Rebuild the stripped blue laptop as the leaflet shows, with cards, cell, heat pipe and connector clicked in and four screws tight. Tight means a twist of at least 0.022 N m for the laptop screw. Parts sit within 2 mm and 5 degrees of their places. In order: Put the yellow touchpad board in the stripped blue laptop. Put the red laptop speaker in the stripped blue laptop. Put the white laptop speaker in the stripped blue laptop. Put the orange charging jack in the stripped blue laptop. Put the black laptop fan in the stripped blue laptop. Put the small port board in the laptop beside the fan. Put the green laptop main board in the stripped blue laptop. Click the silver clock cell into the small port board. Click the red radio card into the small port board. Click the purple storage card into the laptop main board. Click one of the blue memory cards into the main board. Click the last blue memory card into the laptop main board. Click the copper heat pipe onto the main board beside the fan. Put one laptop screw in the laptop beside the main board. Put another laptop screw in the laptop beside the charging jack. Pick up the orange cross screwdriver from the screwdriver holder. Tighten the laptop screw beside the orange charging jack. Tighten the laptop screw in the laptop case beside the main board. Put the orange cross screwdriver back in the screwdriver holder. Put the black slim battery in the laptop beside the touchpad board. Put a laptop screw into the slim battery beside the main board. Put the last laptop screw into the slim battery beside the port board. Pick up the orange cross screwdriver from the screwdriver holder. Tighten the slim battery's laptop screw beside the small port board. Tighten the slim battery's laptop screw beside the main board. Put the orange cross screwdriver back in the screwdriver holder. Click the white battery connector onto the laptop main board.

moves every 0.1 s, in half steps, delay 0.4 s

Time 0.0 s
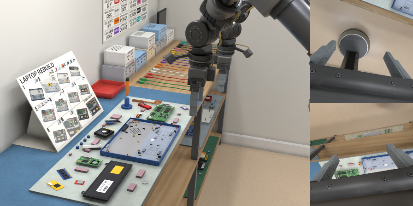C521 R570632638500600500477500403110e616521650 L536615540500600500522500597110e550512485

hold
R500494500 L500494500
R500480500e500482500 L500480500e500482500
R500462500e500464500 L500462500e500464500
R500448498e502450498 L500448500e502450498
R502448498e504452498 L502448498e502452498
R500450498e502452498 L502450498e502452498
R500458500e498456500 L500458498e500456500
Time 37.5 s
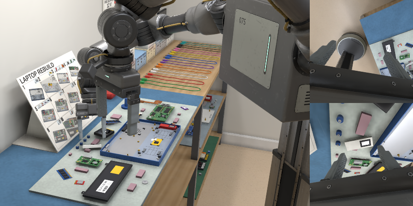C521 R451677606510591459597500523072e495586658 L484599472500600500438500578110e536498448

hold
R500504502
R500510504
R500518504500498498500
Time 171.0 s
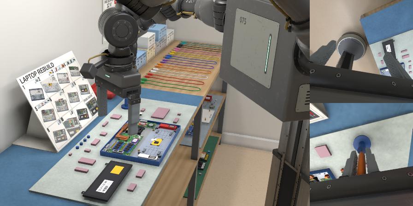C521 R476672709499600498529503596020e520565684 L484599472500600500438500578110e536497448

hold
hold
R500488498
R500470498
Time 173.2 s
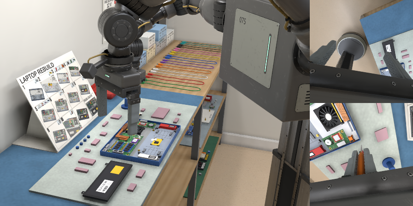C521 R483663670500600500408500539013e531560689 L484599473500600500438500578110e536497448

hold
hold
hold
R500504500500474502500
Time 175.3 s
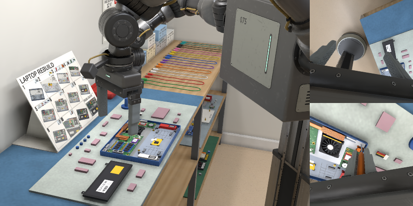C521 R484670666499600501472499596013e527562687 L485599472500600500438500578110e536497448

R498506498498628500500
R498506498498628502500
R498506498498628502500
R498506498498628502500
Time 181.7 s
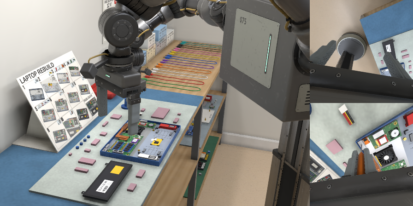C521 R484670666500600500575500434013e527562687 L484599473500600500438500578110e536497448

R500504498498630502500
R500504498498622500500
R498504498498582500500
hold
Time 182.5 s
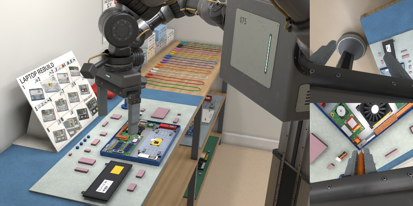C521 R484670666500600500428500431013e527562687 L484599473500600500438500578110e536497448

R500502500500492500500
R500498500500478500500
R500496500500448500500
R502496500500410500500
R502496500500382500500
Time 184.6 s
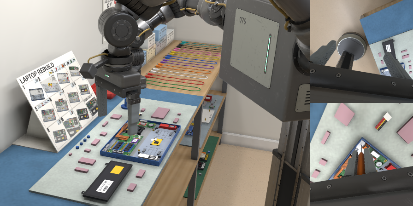C521 R484669666500600501575500566013e527562687 L484599473500600500438500578110e536497448

R502498500500370500500
R502500498500372500500
R500500498500372500500
R498502498500406500500
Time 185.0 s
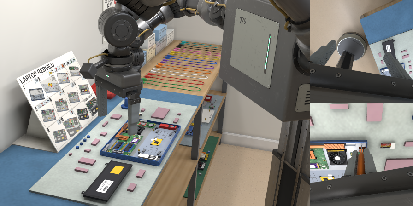C521 R483669666499600500496500600013e527562687 L484599473500600500438500578110e536497448

R500506500500468500500
R500510500500536500500
R500506502500590500500
R500506502500618500500
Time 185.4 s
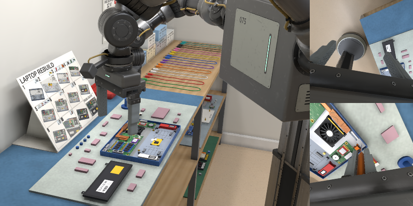C521 R484669666499600499420500560013e527562687 L484599473500600500438500578110e536497448

R500506502500630500500
R502506502500630500500
R502506500500632500500
R502506500500632500500
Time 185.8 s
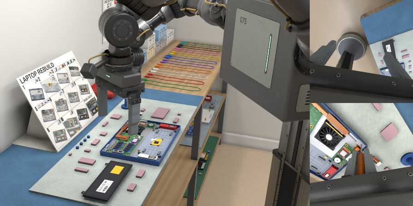C521 R483670666499600500442500581013e527562687 L485599472500600500438500578110e536497448

R502506500498632500500
R502506500498630500500
R502506500498632498500
R502506498500632498500
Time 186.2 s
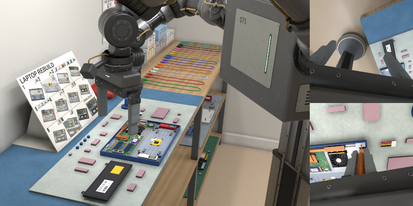C521 R483670666499600501527500596013e527562687 L484599472500600500438500578110e536497448

R502506498500632500500
R502506498500632500500
R500506498498632500500
R500506498498632500500
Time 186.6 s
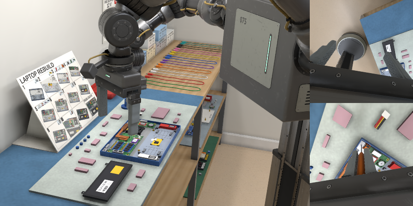C521 R484670666500600501592500540013e527562687 L484599472500600500438500578110e536497448

R500506498498630500500
R500506498498630500500
R500506498500630500500
R498506498500632500500
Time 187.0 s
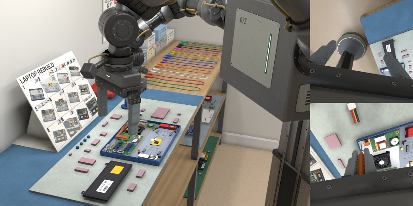C521 R484670666501600501588500453013e527563687 L484599472500600500438500578110e536497448

R498506498500632502500
R498506500500632502500
R498506500500632502500
R498506500498606500500
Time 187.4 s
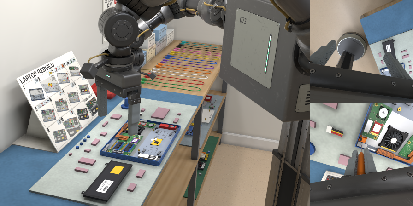C521 R484670666501600500520500402013e527563687 L484599472500600500438500578110e536497448

R498506500500558500500
hold
hold
hold
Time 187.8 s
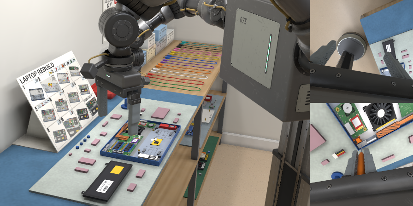C521 R484670666500600499436500423013e527563687 L484599472500600500438500578110e536497448

R500500502500486502500
R500496502500464502500
R500496502500428500500
R500496500500394500500
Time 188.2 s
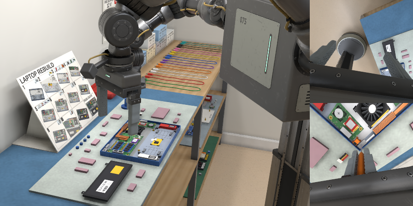C521 R484670665501600499426500433013e527563687 L484599472500600500438500578110e536497448

R502498500500374500500
R502498500500372500500
R502500500502372500500
R500500502502370500500
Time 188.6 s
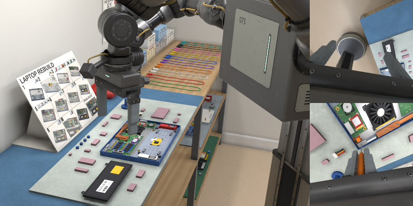C521 R484670666500600499453500412013e527562687 L484599473500600500438500578110e536497448

R500500502500372500500
R500500500500372500500
R500500500500370500500
R500498500502370500500
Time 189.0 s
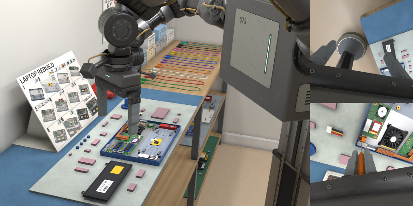C521 R484669666500600500539500408013e527562687 L484599473500600500438500578110e536497448

R498498500502372500500
R498500500500370500500
R500500500500370500500
R500500500500370500500
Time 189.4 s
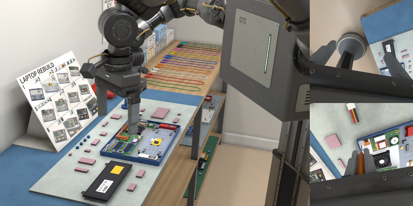C521 R484669666500600500596500472013e527562687 L484599473500600500438500578110e536497448

R500500498500372500500
R500500498500372500500
R500500498500372500500
R500498500500370500500
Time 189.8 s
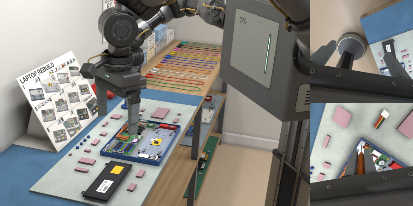C521 R484669666500600501582500558013e527562687 L484599473500600500438500578110e536497448

R500500498500372500500
R500500498500370502500
R500500498500370500500
R500498500500382500500
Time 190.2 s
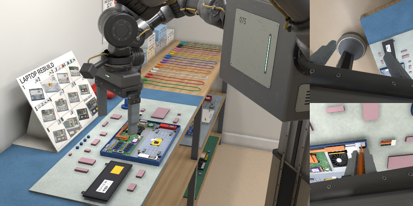C521 R484669666499600500507500600013e527562687 L484599473500600500438500578110e536497448

R500504500500436500500
R500508500500502500500
R500508500500566500500
R500506500500606500500
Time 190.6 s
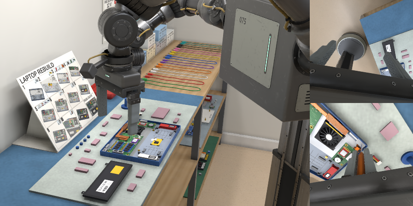C521 R484669666499600500426500568013e527562687 L484599473500600500438500578110e536497448

R500506500498624500500
R500506500498630500500
R500506500498632500500
R500506500500632500500
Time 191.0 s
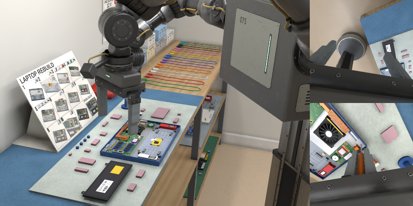C521 R483670666499600500434499575013e527562687 L484599472500600500438500578110e536497448

R500506500500632500500
R500506500500630500500
R500506500500630500500
R500506500500630500500
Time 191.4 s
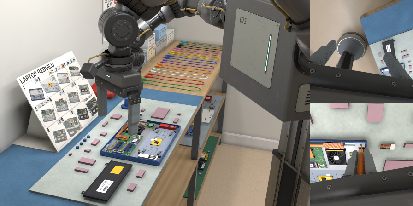C521 R484670666499600500516500599013e527562687 L484599472500600500438500578110e536497448

R500506500500632500500
R500506500500632500500
R500506500500630502500
R500506500500632502500
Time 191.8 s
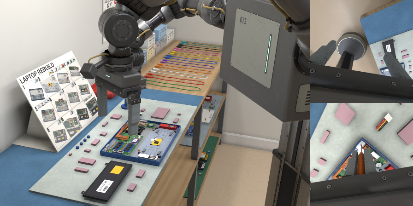C521 R484670666500600501587500550013e527563687 L484599472500600500438500578110e536497448

R500506500500630500500
R500506500498632500500
R500506500500632500500
R500506500500632500500
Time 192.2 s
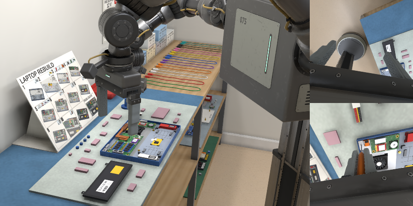C521 R484670666500600501593500464013e527563687 L484599472500600500438500578110e536497448

R500506500500632500500
R500506500500632500500
R500506500500630500500
R500506502500622500500
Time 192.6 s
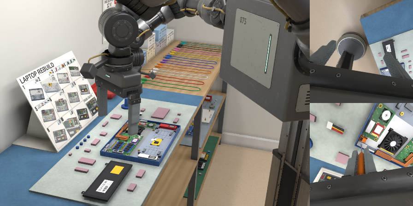C521 R484670666500600500530500405013e527563687 L484599472500600500438500578110e536497448

R500506502498582500500
R500506502500536500500
hold
hold
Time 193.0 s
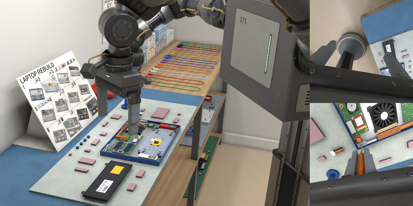C521 R484670666500600500445500417013e527563687 L484599472500600500438500578110e536497448

hold
R502500502500486500500
R502496502500464500500
R502496500500428500500
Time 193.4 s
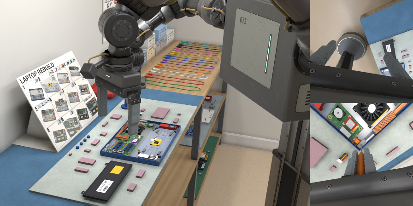C521 R484670666500600499426499433013e527563687 L484599472500600500438500578110e536497448

R500496500500398500500
R500498500502380500500
R500500500502376500500
R500500500502372500500
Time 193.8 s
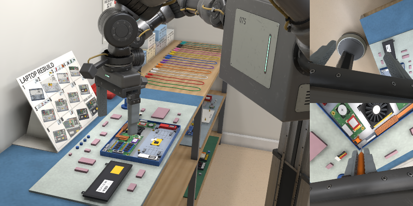C521 R484670666500600499437499422013e527562687 L484599473500600500438500578110e536497448

R500500502500374498500
R502500502500374498500
R500500500500374500500
R500498500500374502500
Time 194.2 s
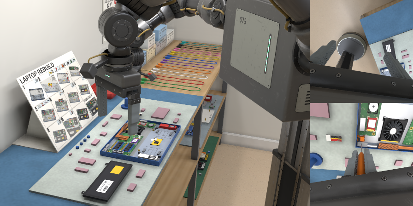C521 R484669666500600500514500401013e527562687 L484599472500600500438500578110e536497448

R500498500500374500500
R500500500502376500500
R498500498500374500500
R500500498500374500500
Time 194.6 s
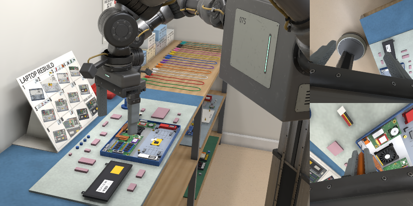C521 R484670666500600500585500447013e527563687 L484599473500600500438500578110e536497448

R500500500500376500500
R500500500500374500500
R500498500500374500500
R500498498500374500500
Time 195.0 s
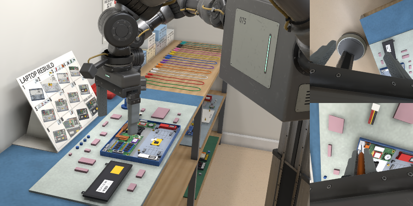C521 R484669666500600501595500531013e527563687 L484599473500600500438500578110e536497448

R500500498500374500500
R500500498500374500500
R500500498500376500500
R500498498500374500500
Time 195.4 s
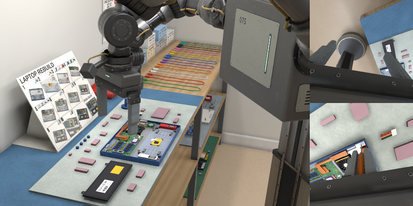C521 R484669666500600500538500592013e527562687 L484599473500600500438500578110e536497448

R500498498500374500500
R500500500500374500500
R500500500498376500500
R502500500498374500500
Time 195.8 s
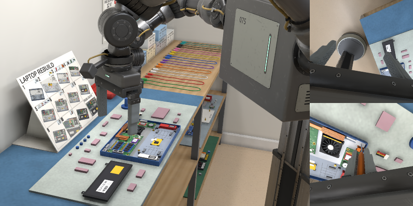C521 R484670666500600500454500589013e527562687 L484599473500600500438500578110e536497448

R502500500500384500500
R502504500500438500500
R500508498500502500500
R498508500500566500500
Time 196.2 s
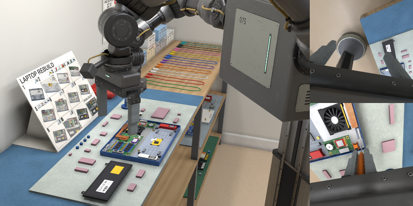C521 R484670666500600499402500522013e527562687 L484599473500600500438500578110e536497448

R498506500500606500500
R498506500500626500500
R498506500500630500500
R500506502500632500500
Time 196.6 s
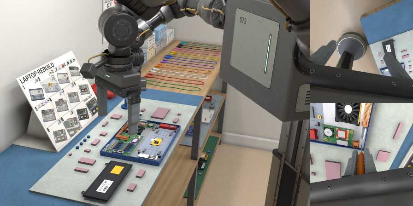C521 R484670666500600499400500493013e527563687 L484599472500600500438500578110e536497448

R500506502500632502500
R500506502502632502500
R500506502502630500500
R500506502500630500500
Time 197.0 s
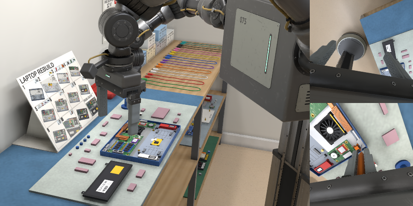C521 R484670666500600499428501569013e527563687 L484599472500600500438500578110e536497448

R500506502500632500500
R502506502500632500500
R502506502500630500500
R502506502500632500500
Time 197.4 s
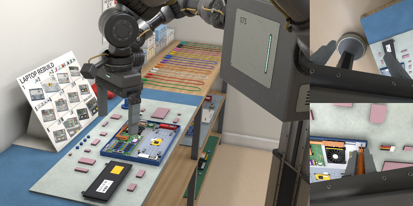C521 R484670666499600500508500600013e527563687 L484599472500600500438500578110e536497448

R502506502500630498500
R502506502500632498500
R502506500500632500500
R504506500500632500500
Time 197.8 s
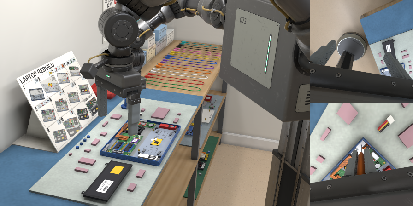C521 R484670666499600500583501556013e527563687 L484599472500600500438500578110e536497448

R502506500500622500500
R502506500498582498500
R502506500500536498500
hold
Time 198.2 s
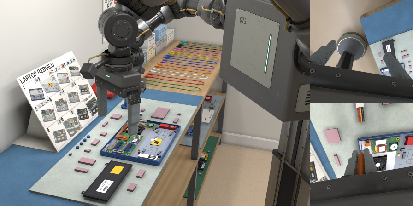C521 R484670666500600501596501470013e527563687 L484599472500600500438500578110e536497448

R502506500500502500500
hold
hold
hold
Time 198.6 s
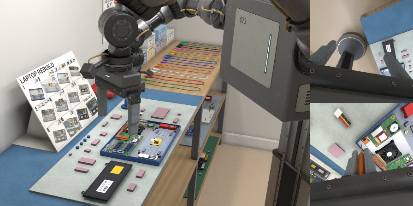C521 R484670666500600501572500430013e527563687 L484599472500600500438500578110e536497448

R502510500500532498500
R502512500500562498500
R502512498500580500500
R502512498498582500500
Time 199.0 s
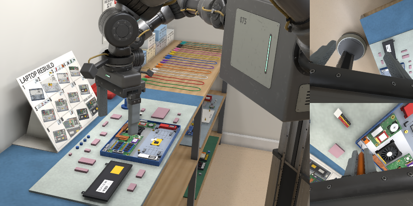C521 R484670666500600500572500430013e527563687 L484599472500600500438500578110e536497448

R502512500498582500500
R502512500498578498500
R502514500500560498500
R502514500500542500500
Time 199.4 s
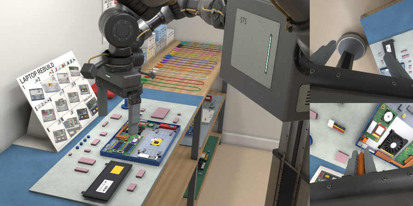C521 R484670666500600501539501408013e527564687 L485599472500600500438500578110e536497448

R502512500498532500500
R498502502500494500500
R498502502500482498500
hold
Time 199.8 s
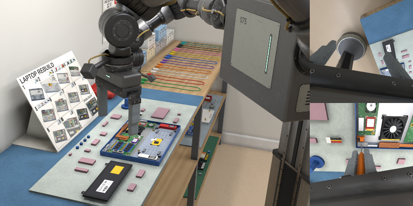C521 R484670666500600500494500400013e527564687 L485599472500600500438500578110e536497448

hold
hold
R502488500
R502472500500498500500
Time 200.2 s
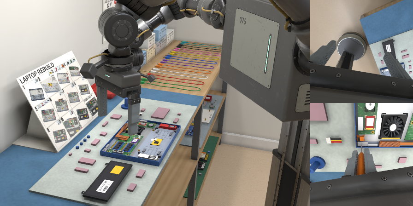C521 R483670666501600500494500400013e527564687 L484599473500600500438500578110e536497448

R498460496500490500500
R497458488500478500500
R494472477500454500500
R491488467500430500500
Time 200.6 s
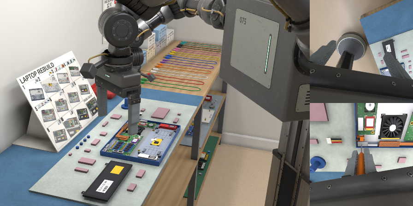C521 R484669666501600500494500400013e527563687 L484599473500600500438500578110e536497448

R489500457500410498500
R486500453500400498500
R484502449500392500500
R486500447500390500500
